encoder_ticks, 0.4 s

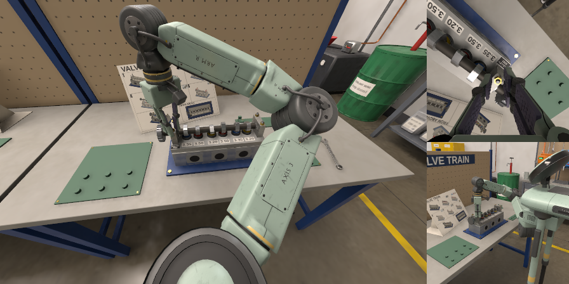R joints 48 110 -60 109 -60 110 -149, 604 77 175, 0 0 -100, -65 76 0, 21. Torso joints 587. Base. Head -7 45. Camera 237 -10 459, 70 -9 -70, -12 -99 0
2599,3294,1370,3292,1366,3298,352,21,587,0,0,2048,1969,2557

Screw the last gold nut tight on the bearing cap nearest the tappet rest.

2599,3294,1370,3291,1365,3298,351,10,587,0,0,2048,1969,2557
